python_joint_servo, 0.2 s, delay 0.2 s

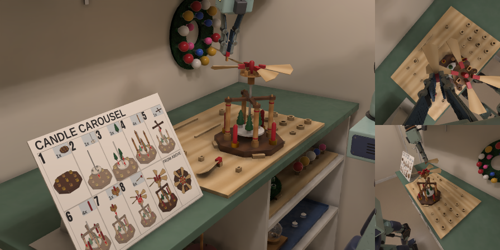R joints 16 13 40 96 -23 65 65, 519 94 339, 23 -14 -96, -57 -82 -2, 11. Torso joints 415. Base. Camera -272 1395 649, 55 -76 -35, -81 -59 0
arm.servo_j([0.283, 0.230, 0.694, 1.681, -0.406, 1.143, 1.133])
arm.gripper.move(0.011)
torso.move(0.415)
base.move(0.000, 0.000, 0.000)

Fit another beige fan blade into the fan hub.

arm.servo_j([0.270, 0.171, 0.545, 1.711, -0.387, 1.301, 1.691])
arm.gripper.move(0.000)
